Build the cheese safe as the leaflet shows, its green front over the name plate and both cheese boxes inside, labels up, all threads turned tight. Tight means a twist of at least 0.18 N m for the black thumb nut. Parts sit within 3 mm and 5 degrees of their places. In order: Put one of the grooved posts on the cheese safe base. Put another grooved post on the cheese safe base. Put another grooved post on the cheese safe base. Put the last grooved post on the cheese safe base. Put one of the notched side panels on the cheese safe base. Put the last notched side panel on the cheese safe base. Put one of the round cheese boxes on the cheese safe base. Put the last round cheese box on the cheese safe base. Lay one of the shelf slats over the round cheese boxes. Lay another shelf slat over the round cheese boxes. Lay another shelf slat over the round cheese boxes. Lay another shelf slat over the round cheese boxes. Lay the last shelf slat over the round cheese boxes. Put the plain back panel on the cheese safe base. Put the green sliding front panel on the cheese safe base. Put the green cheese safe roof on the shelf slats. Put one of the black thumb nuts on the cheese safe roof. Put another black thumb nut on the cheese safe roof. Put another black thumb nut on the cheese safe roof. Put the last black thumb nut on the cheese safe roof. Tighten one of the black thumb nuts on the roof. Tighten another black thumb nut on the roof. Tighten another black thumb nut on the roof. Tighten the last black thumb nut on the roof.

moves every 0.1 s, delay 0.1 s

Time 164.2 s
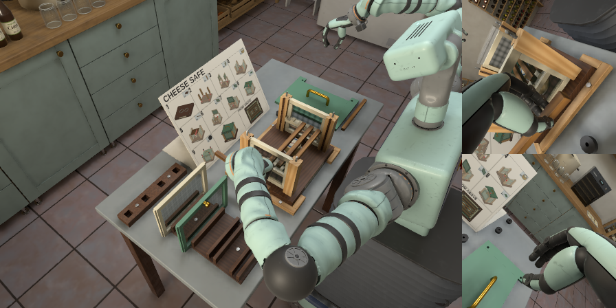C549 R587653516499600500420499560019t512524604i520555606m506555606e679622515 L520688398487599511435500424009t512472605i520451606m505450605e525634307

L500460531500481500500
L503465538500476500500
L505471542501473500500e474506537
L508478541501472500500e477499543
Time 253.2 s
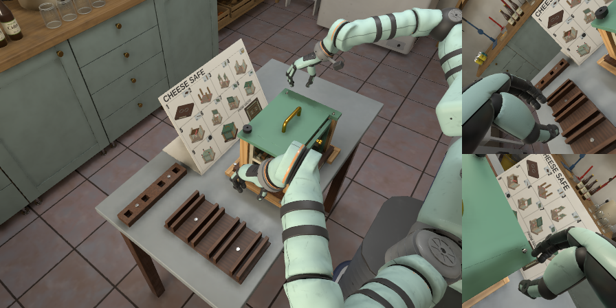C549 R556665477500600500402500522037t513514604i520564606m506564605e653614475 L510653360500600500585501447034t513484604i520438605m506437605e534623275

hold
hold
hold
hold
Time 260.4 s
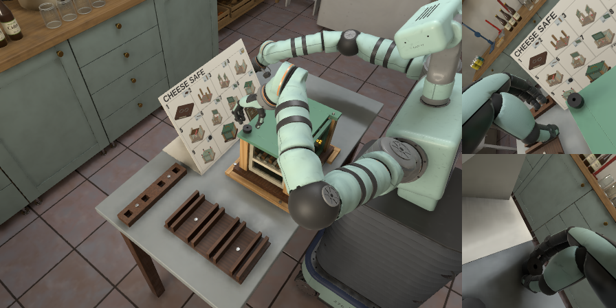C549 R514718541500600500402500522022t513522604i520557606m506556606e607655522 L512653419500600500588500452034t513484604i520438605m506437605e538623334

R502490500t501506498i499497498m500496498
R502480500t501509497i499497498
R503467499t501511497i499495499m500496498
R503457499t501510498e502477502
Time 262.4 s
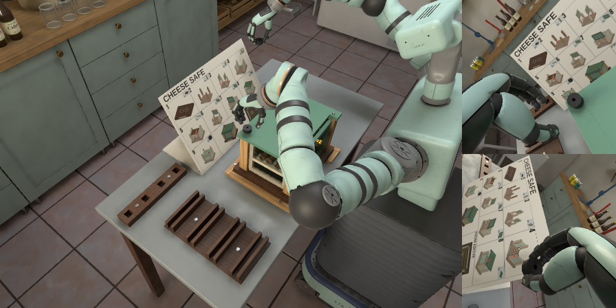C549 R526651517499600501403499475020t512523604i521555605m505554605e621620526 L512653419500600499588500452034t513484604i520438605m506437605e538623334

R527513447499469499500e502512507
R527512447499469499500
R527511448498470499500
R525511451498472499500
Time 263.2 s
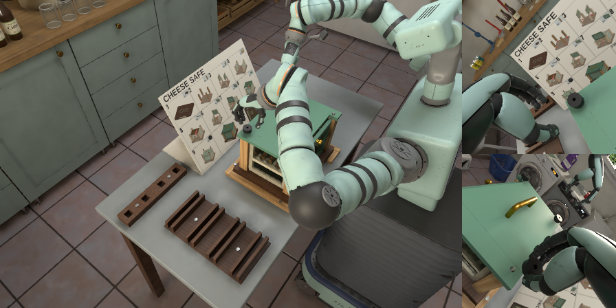C549 R546661477500600500452500412020t512523604i521555605m505555605e620628529 L512653419500600500588500452034t513484604i520438605m506437605e538623334

Rt501509498i499495499m500496498
hold
R502500500
R501507500499500501500e500503501
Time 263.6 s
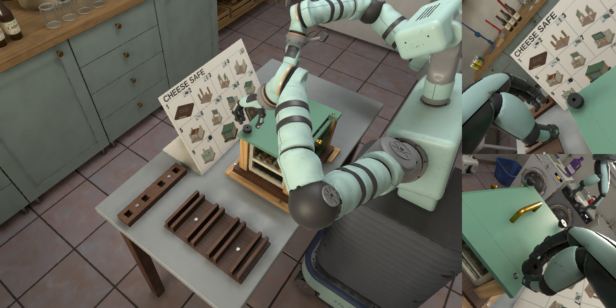C549 R546661475500600500454500411020t512523604i521556606m505555605e619628529 L512653419500600499588500452034t513484604i520438605m506437605e538623334

R500514501
R501514501
R501510501
R501506501
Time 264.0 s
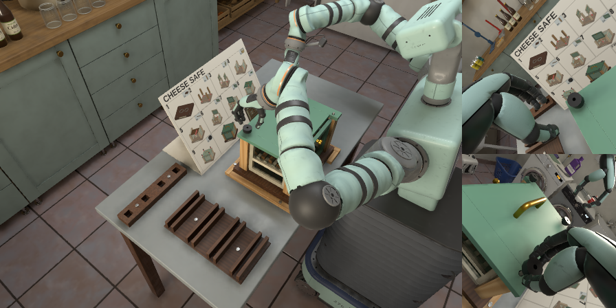C549 R546667475500600499454499411020t512522604i520556606m505555605e620630530 L512653419500600499588500452034t513484604i520438605m506437605e538623334

R502505500
hold
Rt502511498
Rt502512497i499493498m500495499
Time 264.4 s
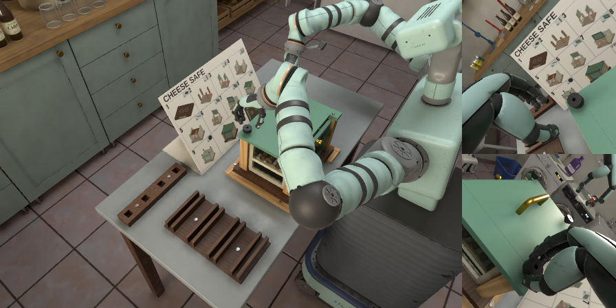C549 R546669475499600499454499411020t512522604i520555606m505555605e620632530 L512653419500600500588500452034t513484604i520438605m506437605e538623334

Rt502513496m500494498
hold
R502500500
R502498500t502513497i498493498
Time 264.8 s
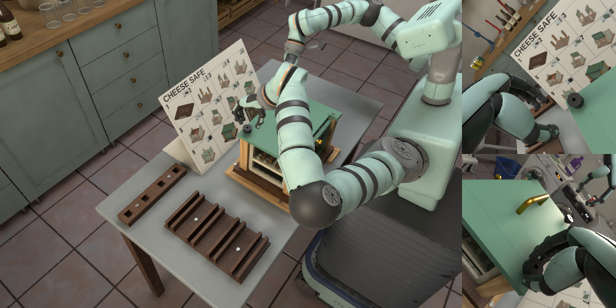C549 R546669475499600499454499411020t512523604i521555605m505555605e619632530 L512653419500600499588500452034t513484604i520438605m506437605e538623334

R501497500
R500496499t501509498i499495499m500496499
hold
R501499499
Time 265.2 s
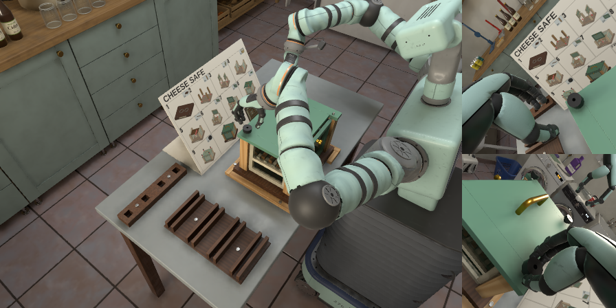C549 R546668475500600499454499411020t513523604i520556605m505554605e619631530 L512653419500600499588500452034t513484604i520438605m506437605e538623334

R501500500
R502501500
R502503500
R502504500
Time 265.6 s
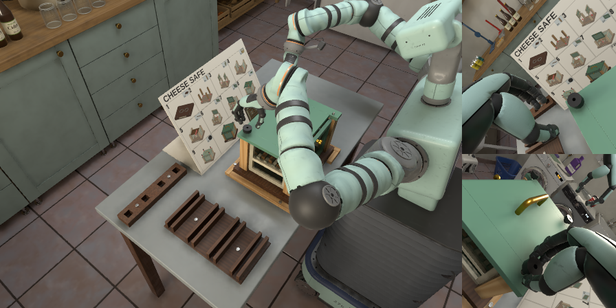C549 R546668475499600499454499411020t513523604i520556606m505555605e619632530 L512653419500600500588500452034t513484604i520438605m506437605e538623334

Rt501511497i499493498m500495498
R501504501t502512497m500494498
R501503501t502513497i499492498
hold
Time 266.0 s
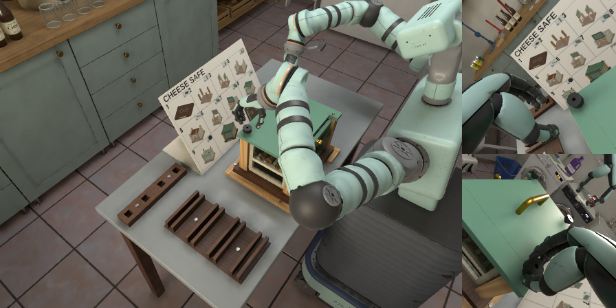C549 R546669475499600499454499411020t512523604i520555605m505554605e619632530 L512653419500600500588500452034t513484604i520438605m506437605e538623334

hold
R502501501
R502498501
R502498501
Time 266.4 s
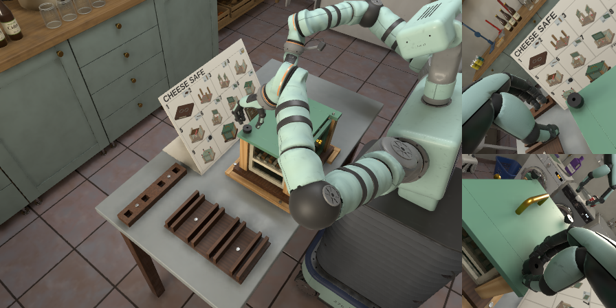C549 R546669475499600499454499411020t512523604i521556605m505555605e619632530 L512653419500600500588500452034t513484604i520438605m506437605e538623334

R503498501
R503498501t501508498i498494498m500496499
hold
R502500500
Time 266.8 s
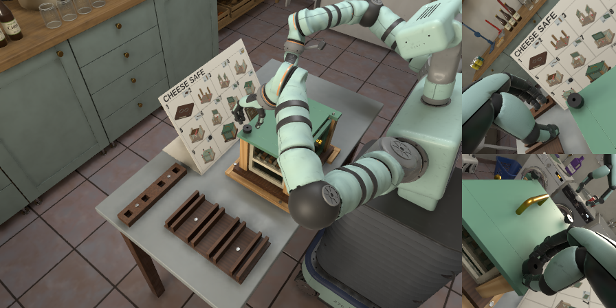C549 R546669475500600499454499411020t512523604i520556606m505555605e619632530 L512653419500600499588500452034t513484604i520438605m506437605e538623334

R502501500
R501503500
R501503500
Rt501511497
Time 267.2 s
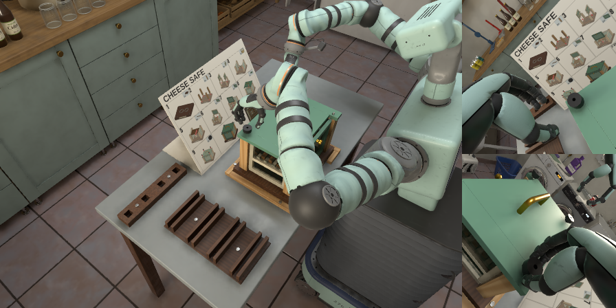C549 R546669475500600499454499411020t513522604i519555605m505554605e619632531 L512653419500600500588500452034t513484604i520438605m506437605e538623334

R501502501t502513497m500496499
Rt502514496i499493498m500495498
hold
R501501500500501500500
R502501500500511500500t501513497
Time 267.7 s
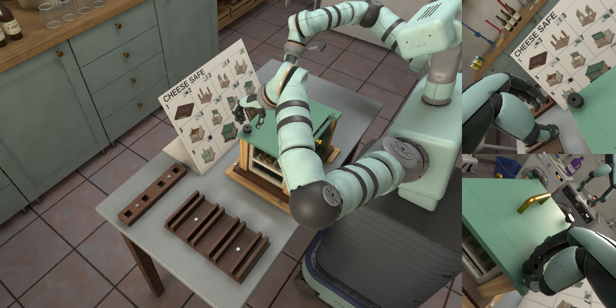C549 R546670475499600499453499412020t513522604i519555605m505554605e619633531 L512653419500600500588500452034t513484604i520438605m506437605e538623334

R502502500500524500500
R502502501500539500500
R502502501500550500500e515456491
R502502500500555500500
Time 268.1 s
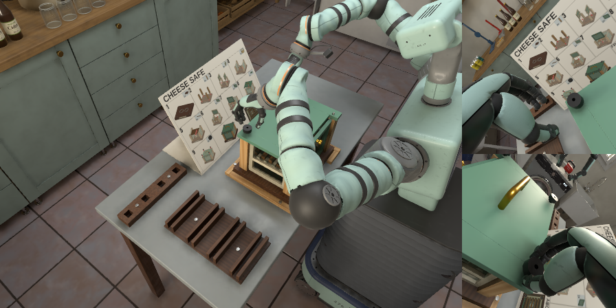C549 R546670476499600499420499440020t512522604i520555605m505554605e624626532 L512653419500600499588500452034t513484604i520438605m506437605e538623334

R502502499500557500500
R501502499500557500500
R501502500500557501500
R501502500501555501500
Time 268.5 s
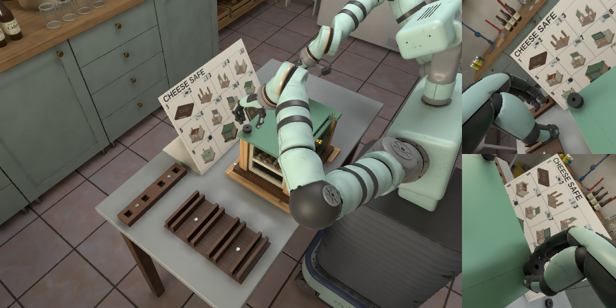C549 R546670475499600499402500521020t511522604i519555605m505554605e625604518 L512653419500600499588500452034t513484604i520438605m506437605e538623334

R501501500501549500500t504514497i500494499
R501501500501531500500
hold
hold
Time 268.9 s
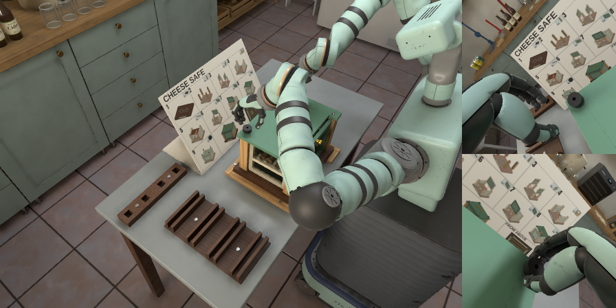C549 R546670475499600500429499571019t511523604i520555605m505555605e619593498 L512653419500600500588500452034t513484604i520438605m506437605e538623335

hold
hold
Rt503510497i499495499m500496499
Rt501503500i500498500m500499500
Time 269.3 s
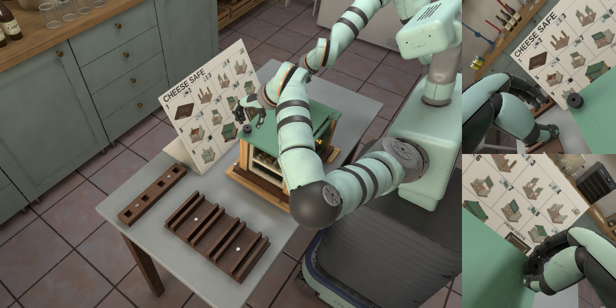C549 R546670475499600500430499571020t511523604i521555605m506554605e619593497 L512653419500600500588500452034t513484604i520438605m506437605e538623335

Rt500499500i500501500m500501500
Rt500499500m500501500
Rt500499500i500502500m500502500
Rt500498500i500503500m500503500
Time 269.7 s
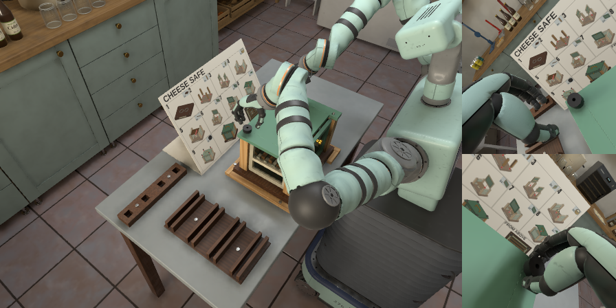C549 R546670475499600500430499571023t511520604i521556605m506556605e618593497 L512653419500600499588500452034t513484604i520438605m506437605e538623334

Rt501495500i500506500m500506500
Rt501493500i500507500m500507500
Rt501495500i499505500
Rt501498500
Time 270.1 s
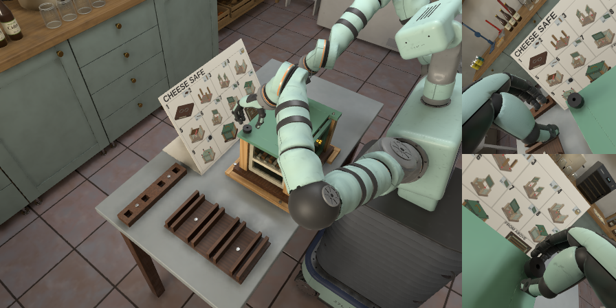C549 R546670475499600500430499571035t512515604i521563605m506562605e618593497 L512653419500600500588500452034t513484604i520438605m506437605e538623334

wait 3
R502498500
hold
R501498500
R501496500
R502489500
